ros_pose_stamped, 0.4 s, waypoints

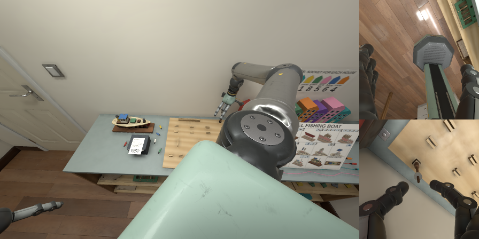R 244 -768 140, 0 6 -100, 7 100 6, 32, tips 0 -25 145, 23 102 129, 0 24 147, -23 102 129. L 432 222 303, 0 0 -100, 0 -100 0, 126, tips 0 76 145, 23 -74 147, 0 -74 147, -23 -74 147. Base. Head -51 49. Camera 103 -63 767, 41 -51 -75, -78 -63 0
right_pose: {position: {x: 0.2436, y: -0.7680, z: 0.1398}, orientation: {x: -0.036, y: -0.999, z: -0.031, w: 0.002}}
right_gripper: {position: 0.0316}
right_thumb: {thumb_x: 0.0000, thumb_y: -0.0252, thumb_z: 0.1447}
right_index: {index_x: 0.0230, index_y: 0.1023, index_z: 0.1292}
right_middle: {middle_x: 0.0000, middle_y: 0.0240, middle_z: 0.1469}
right_ring: {ring_x: -0.0230, ring_y: 0.1022, ring_z: 0.1291}
left_pose: {position: {x: 0.4317, y: 0.2218, z: 0.3028}, orientation: {x: -1.000, y: 0.000, z: 0.001, w: 0.000}}
left_gripper: {position: 0.1261}
left_thumb: {thumb_x: 0.0000, thumb_y: 0.0757, thumb_z: 0.1449}
left_index: {index_x: 0.0230, index_y: -0.0740, index_z: 0.1466}
left_middle: {middle_x: 0.0000, middle_y: -0.0740, middle_z: 0.1465}
left_ring: {ring_x: -0.0230, ring_y: -0.0740, ring_z: 0.1466}
base: {forward: 0.0000, left: 0.0000, turn_left: 0.000}
head: {pan: -0.889, tilt: 0.850}

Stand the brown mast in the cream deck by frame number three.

right_pose: {position: {x: 0.2434, y: -0.7676, z: 0.0946}, orientation: {x: -0.041, y: -0.999, z: -0.030, w: 0.002}}
right_gripper: {position: 0.0318}
right_thumb: {thumb_x: 0.0000, thumb_y: -0.0247, thumb_z: 0.1445}
right_index: {index_x: 0.0230, index_y: 0.1024, index_z: 0.1291}
right_middle: {middle_x: 0.0000, middle_y: 0.0237, middle_z: 0.1468}
right_ring: {ring_x: -0.0230, ring_y: 0.1023, ring_z: 0.1290}
left_pose: {position: {x: 0.4317, y: 0.2219, z: 0.3029}, orientation: {x: -1.000, y: 0.000, z: 0.002, w: 0.000}}
base: {forward: -0.0001, left: -0.0001, turn_left: 0.000}
head: {pan: -0.887, tilt: 0.850}
